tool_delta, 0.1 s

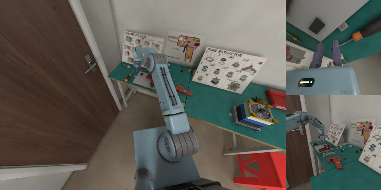R -56 629 739, -7 100 3, -80 -4 -60, 25. Head -9 55. Camera 688, 0 82 57, 100 0 0

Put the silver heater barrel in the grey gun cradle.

R497503500488497532500
